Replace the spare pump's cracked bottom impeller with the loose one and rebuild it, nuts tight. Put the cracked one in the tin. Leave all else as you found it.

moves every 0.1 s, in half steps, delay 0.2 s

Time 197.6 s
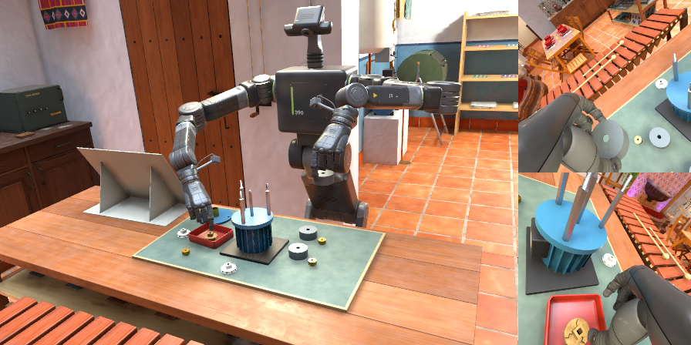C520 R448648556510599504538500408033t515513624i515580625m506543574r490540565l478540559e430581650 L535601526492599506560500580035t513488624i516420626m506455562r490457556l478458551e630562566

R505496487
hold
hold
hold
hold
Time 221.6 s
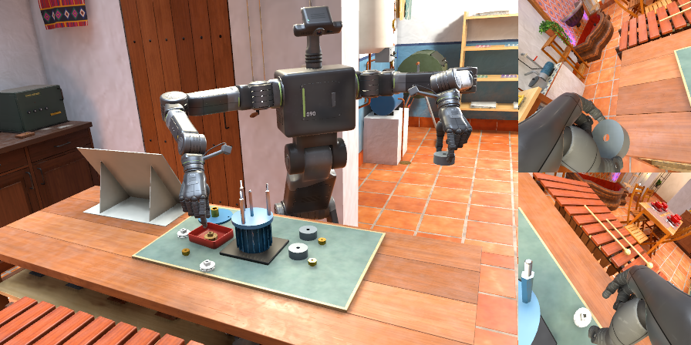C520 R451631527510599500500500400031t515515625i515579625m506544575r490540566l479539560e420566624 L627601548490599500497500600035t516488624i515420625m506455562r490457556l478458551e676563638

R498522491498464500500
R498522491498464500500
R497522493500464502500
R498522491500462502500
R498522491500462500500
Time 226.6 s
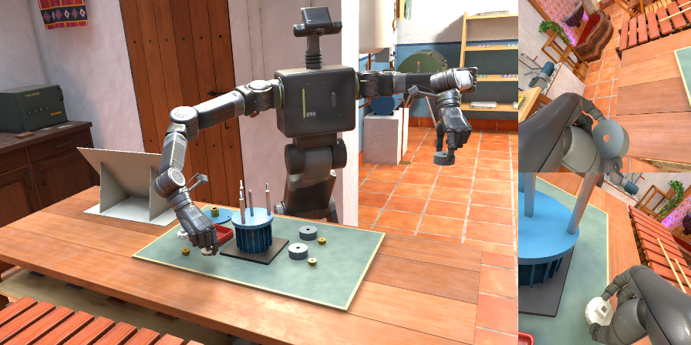C520 R451652525508599507567500426022t515521625i516571625m506545563r490543556l478542551e428577610 L627601548490599500497500600035t515488624i515420625m506455562r490457556l478458551e676563638

R515410517500530500500
R515408515500530498500
R515408515500530498500
R515408517500532500500
R515410517500532500500
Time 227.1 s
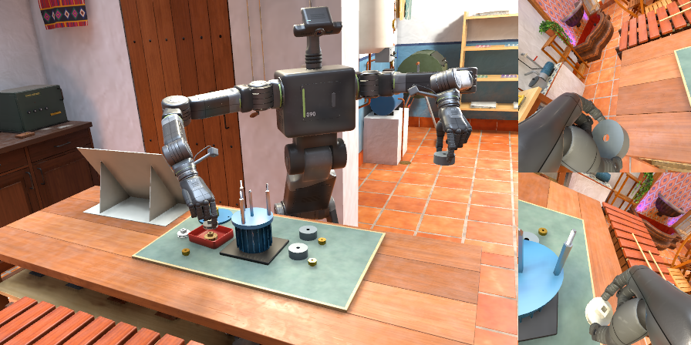C520 R454633528509600505549500413022t515521625i516571625m506545563r490543556l478542551e421568621 L627601548490599500497500600035t515488624i515420625m506455562r490457556l478458551e676563638

R519412518502532500500
R526418522502532498500
R539432527500534500500
R554452534500534500500
R567474539500532500500
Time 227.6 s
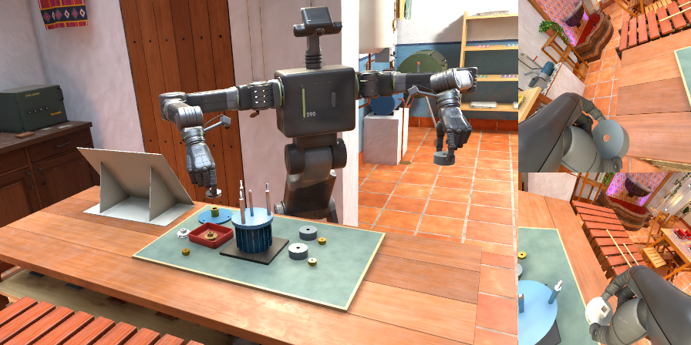C520 R459609532510599502520500402022t515521625i516571625m506545563r490543556l478542551e418565627 L627601548490599500497500600035t515488624i515420625m506455562r490457556l478458551e676563638

R575494542502530500500e507490487
R573504540502526498500e511488478
R562506534500522498500e511492476
R550506527500518500500e514494474
R535504520500512500500
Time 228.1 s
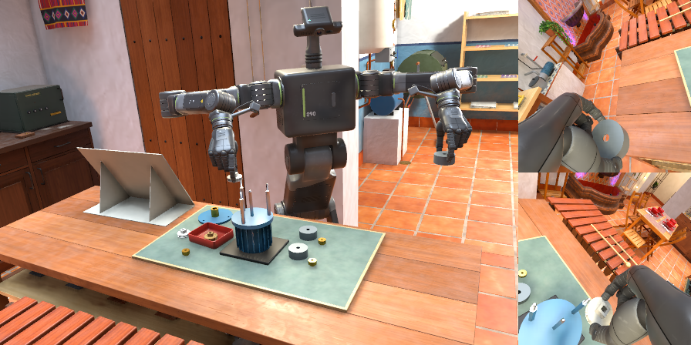C520 R475603541510599499493500400022t515521625i516571625m506545563r490543556l478542551e419562625 L627601548490599500497500600035t515488624i515420625m506455562r490457556l478458551e676563638

R522500513500508500500
hold
hold
hold
R502512502500498500500
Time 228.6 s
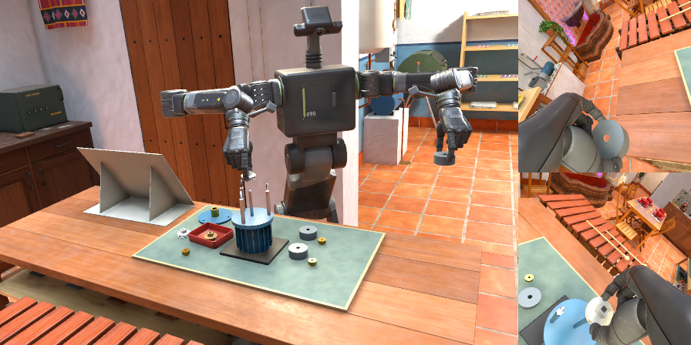C520 R483605545510599498482500402022t515521625i516571625m506545563r490543556l478542551e421562621 L627601548490599500497500600035t515488624i515420625m506455562r490457556l478458551e676563638

R501526504
R501538504500498500500
R500538502
R500532502
R500526502
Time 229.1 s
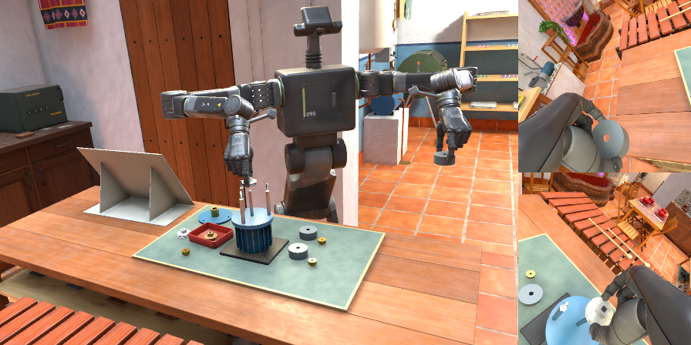C520 R483611545510599498484500401022t515521625i516571625m506545563r490543556l478542551e421563621 L627601548490599500497500600035t515488624i515420625m506455562r490457556l478458551e676563638

R502520502
R502520502
R502528502
R500540502
R500550502
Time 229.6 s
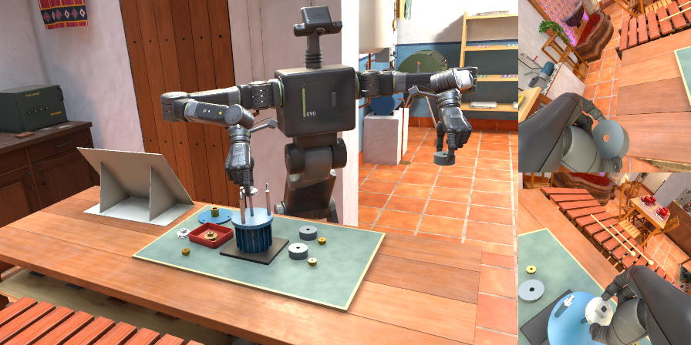C520 R483618545510599498484500401022t515521625i516571625m506545563r490543556l478542551e421564621 L627601548490599500497500600035t515488624i515420625m506455562r490457556l478458551e676563638

R500552502
R502550502
R502546502
R500538502
R500526502t502511498i501490498
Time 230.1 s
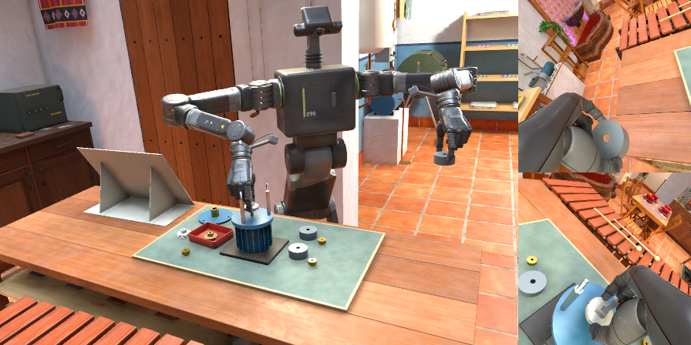C520 R483631545510599498484500401022t515521625i516571625m506545563r490543556l478542551e421567620 L627601548490599500497500600035t515488624i515420625m506455562r490457556l478458551e676563638

R500512502t501504499i500496499
Rt500499500i500501500
Ri500501500
Rt499498500i500502500
Rt499497500i500502500
R500496502t500493500i500506500m500499502r500499501l500499501
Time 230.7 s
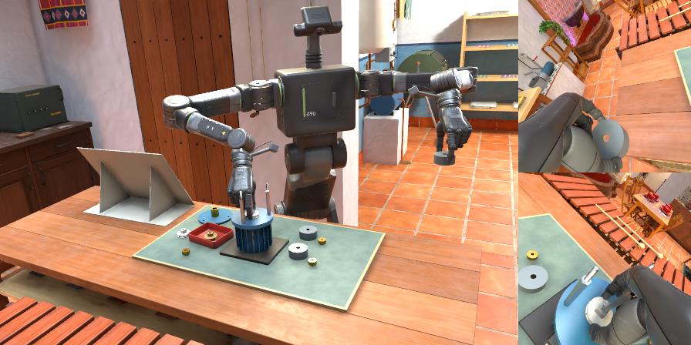C520 R483636545510599498484500401024t515520624i516573625m506545563r490543556l478542551e422569619 L627601548490599500497500600035t515488624i515420625m506455562r490457556l478458551e676563638

R502484502t500491500i500506500m500499506r500499502l500500503e500490498
R502466502t500493500m500498507r500498506l500499504
R502446502t500498500m500499507r500499504l501497504
R500434502t500501500i499501500m500500506r500497504l501498505
R500428502r500498503
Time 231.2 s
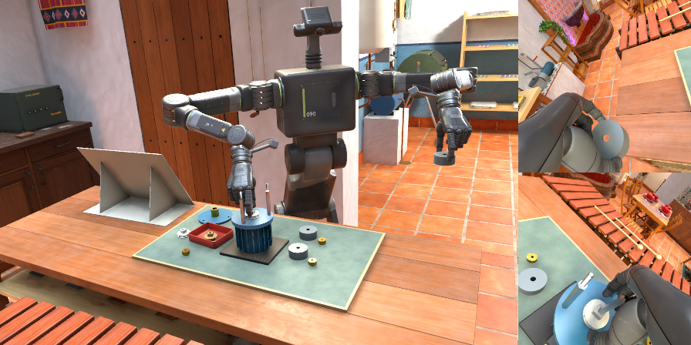C520 R483631545510599498484500401035t515511624i516580625m506543569r490541560l478541554e422567619 L627601548490599500497500600035t515488624i515420625m506455562r490457556l478458551e676563638

R500428502r500499503
R502426502m500500501l500500502
R502426502r500500502
R502426502r500501502
R500430502
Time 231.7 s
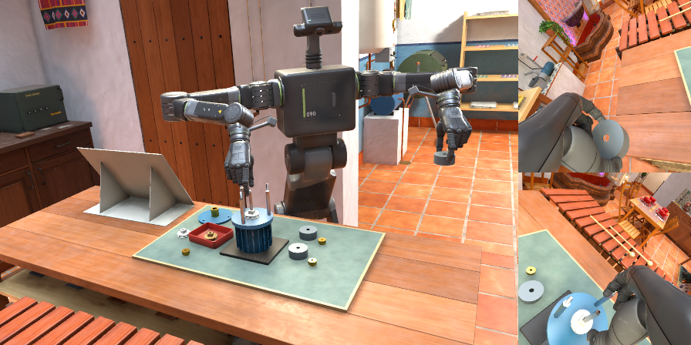C520 R483614545510599498484500401034t515512624i515580625m506543574r490539564l478539559e421564621 L627601548490599500497500600035t515488624i515420625m506455562r490457556l478458551e676563638

R500442502
R502454502
R502474502
hold
hold
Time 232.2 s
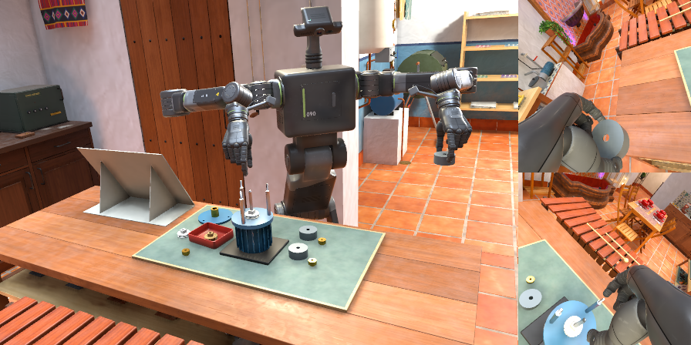C520 R483599545510599498484500401034t515512624i515580625m506543574r490540566l478539560e421561621 L627601548490599500497500600035t515488624i515420625m506455562r490457556l478458551e676563638

hold
hold
hold
R500500502
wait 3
B500500497
B500500488
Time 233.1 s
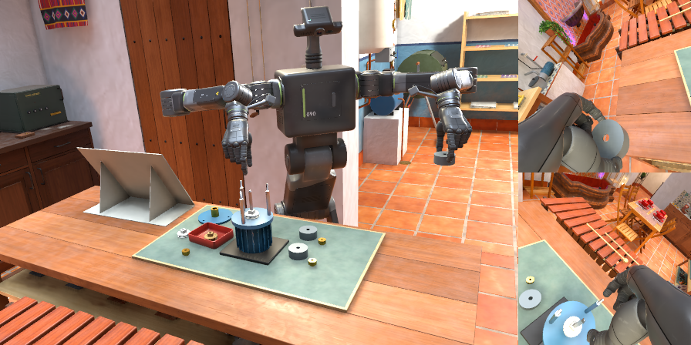C520 R483599545510599498484500401034t515512624i515580625m506543574r490540566l478539560e421561621 L627601548490599500497500600035t515488624i515420625m506455562r490457556l478458551e676563638

B500500475
B500500462
B500500451
B500500441
B500500432
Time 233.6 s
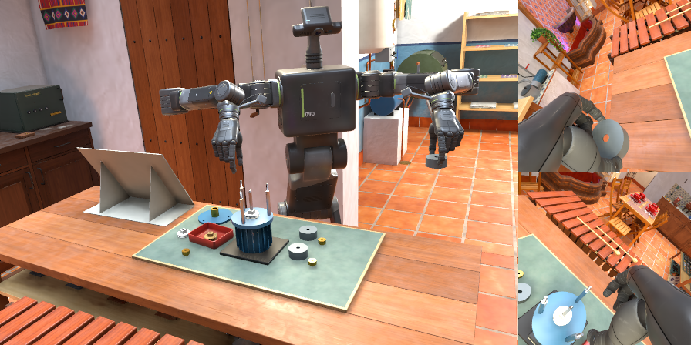C520 R473599551510599497476500403034t515512624i515580625m506543574r490540566l478539560e418561629 L617601542490599500506500600035t515488624i515420625m506455562r490457556l478458551e674563630

B500500426
B500500423
B500500420
B500500422
B500500424
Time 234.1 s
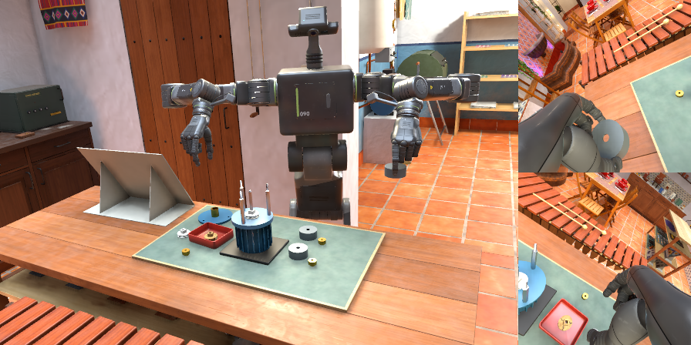C520 R445599574509599495452500412034t515512624i515580625m506543574r490540566l478539560e412561662 L582601529490599503531500595035t515488624i515420625m506455562r490457556l478458551e660563600

B500500432
B500500438
B500500449
B500500459
Lt499487499i501512499 B500500473
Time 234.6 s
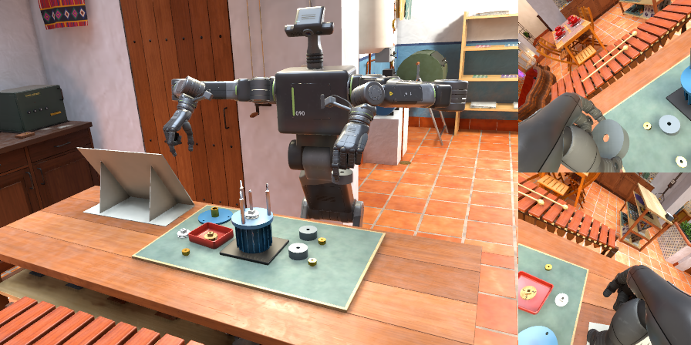C520 R424599603507599493431500427034t515512624i515580625m506543574r490540566l478539560e415561698 L546601525491599506554500584035t515488624i515420625m506455562r490457556l478458551e639563573

B500500486
hold
hold
R502498499 L501498502 B500500500
R503502487500496500500 L489498505500502500500
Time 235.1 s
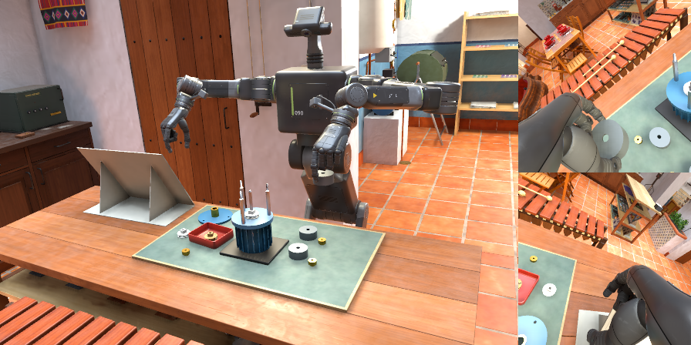C520 R420599612507599492426500432034t515512624i515580625m506543574r490540566l478539560e418561710 L536601526492599506560500580035t514487624i515420625m506455562r490457556l478458551e629563566

R504506471500490500500 L474496511500504500500t502488499
R506514448500484500500 L451494518500506500500
R508522427500478500500 L434492524500508500500
R509538411500472500500 L414494529500510500500
R509550409500468500500 L406496531500512500500e422492478
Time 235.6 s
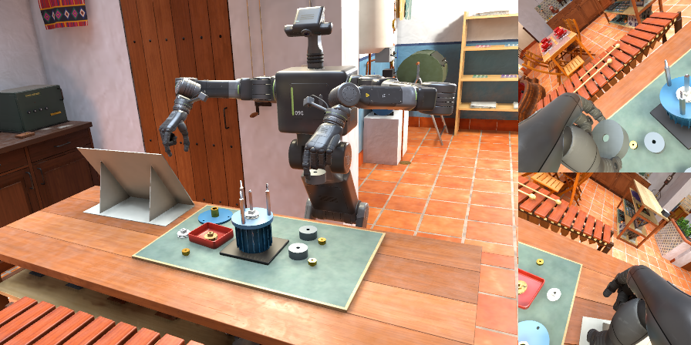C520 R421601605508599493432500427034t515512624i515580625m506543574r490540566l478539560e417561705 L528601528492599506562500578035t514487624i515420625m506455562r490457556l478458551e626563564

R508568420498474501500 L401498535500514500500e417490481
R506584439498484501500e503522447 L402500537498512501500
R506596459498490501500e504524458 L402506537498512501500
R506602471498492501500 L404512536501512502500
R504606476498492501500 L413516532501512502500
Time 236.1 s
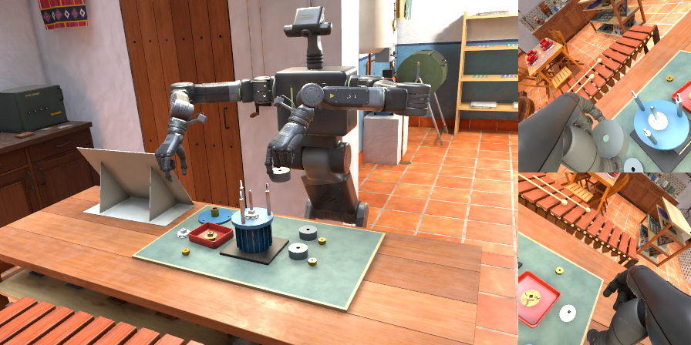C520 R421618584509599496449501414034t515512624i515580625m506543574r490540566l478539560e417564687 L504601537493600507570500571035t515487624i515420625m506455562r490457556l478458551e606561560

R504608476498494501500 L425514528498510501500
R505600478498494501500 L445508520498508501500
R506586481498494501500 L465504515
R505562487 L486500507501502502500
R505540491498498501500e507516479
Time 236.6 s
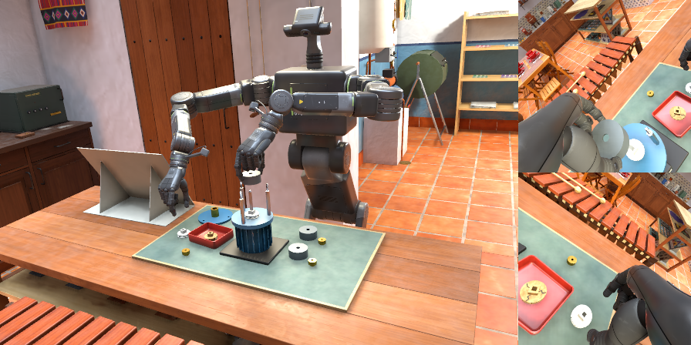C520 R422643578509599496454501411034t515512624i515580625m506543574r490540566l478539560e418574678 L485604544494600508576500565035t515487624i515420625m506455562r490457556l478458551e587563560

R503518496
hold
R501498502500500500500
hold
hold
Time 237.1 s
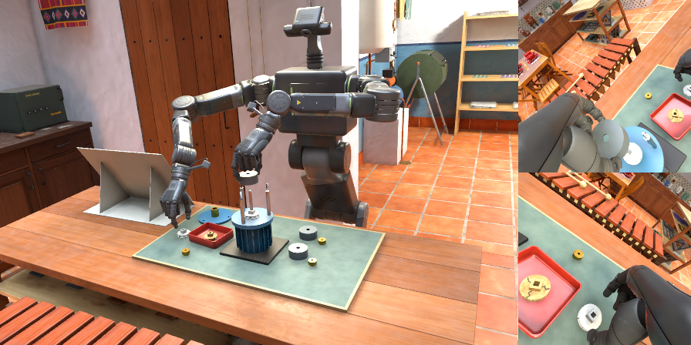C520 R422653576509599495456500410034t515512624i515580625m506543574r490540566l478539560e420578674 L483605545493599508577500564035t515487624i515420625m506455562r490457556l478458551e585563560

L503498501
hold
R504496500
R504494500 L504498500
L506498499
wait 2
